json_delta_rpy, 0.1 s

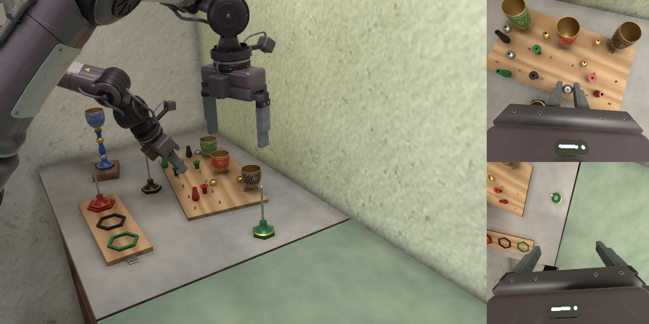R 527 -264 1111, 0 0 -100, 0 -100 0, 110. L 668 81 900, 51 -12 -85, -23 -97 0, 21. Base. Camera -41 -788 1406, 68 61 -42, 65 -76 -6

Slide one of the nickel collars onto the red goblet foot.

{"left": {"position": {"x": -17.6, "y": 9.6, "z": 9.2}, "rotation": {"roll": -0.1, "pitch": -0.2, "yaw": 0.8}, "grip": 0.14}}
